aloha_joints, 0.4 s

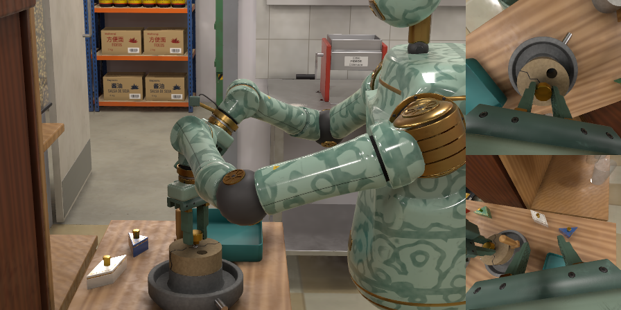R joints 38 48 -30 120 -152 86 -10, 514 -216 223, 59 35 -73, 52 -86 0, 55. L joints 72 3 -75 77 -157 122 172, 463 -29 140, -1 1 -100, 57 82 1, 30. Torso joints 403. Base. Camera 233 1394 740, 10 -95 -28, -99 -11 0
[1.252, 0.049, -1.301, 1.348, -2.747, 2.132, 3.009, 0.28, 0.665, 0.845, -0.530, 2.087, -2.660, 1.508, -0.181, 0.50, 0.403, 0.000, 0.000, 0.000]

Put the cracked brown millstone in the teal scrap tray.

[1.288, 0.057, -1.302, 1.375, -2.724, 2.153, 2.974, 0.19, 0.665, 0.845, -0.530, 2.088, -2.660, 1.508, -0.181, 0.50, 0.403, 0.000, 0.000, 0.000]
